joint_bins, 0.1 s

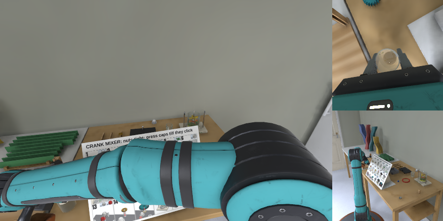R joints -83 8 105 -33 66 -85, 253 652 854, 50 1 -87, 3 -100 0, 51. Base. Camera -66 252 1393, 88 6 -47, 7 -100 -1

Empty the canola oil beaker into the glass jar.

128 128 128 128 128 128 96 128 128 128
